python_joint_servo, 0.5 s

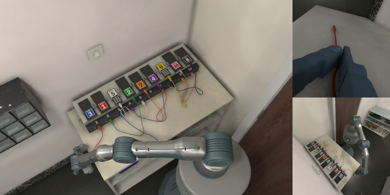R joints -54 94 44 -18 47 160, 477 513 715, 15 -17 -97, 99 -5 16, 1. Torso joints 346. Base. Camera -120 429 2403, 42 -24 -88, -55 -84 -3
arm.servo_j([-0.936, 1.633, 0.761, -0.309, 0.817, 2.794])
arm.gripper.move(0.001)
torso.move(0.346)
base.move(0.000, 0.000, 0.000)

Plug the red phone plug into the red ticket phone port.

arm.servo_j([-0.930, 1.447, 0.977, -0.314, 0.764, 2.782])
arm.gripper.move(0.000)
